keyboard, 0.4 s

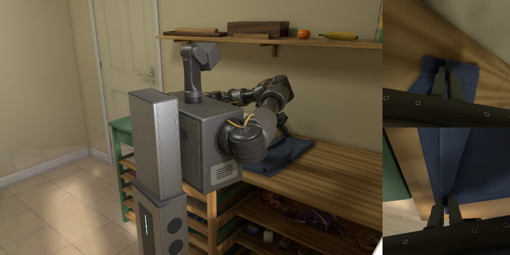R 146 669 1460, -9 99 7, 76 12 -64, 10. L 505 668 1715, 63 78 -3, 65 -54 -53, 7. Base. Camera 704, -1 34 94, 100 4 0

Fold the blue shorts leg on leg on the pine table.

R> a8 f4 w5 i1 j1 x4 L> a2 f3 w3
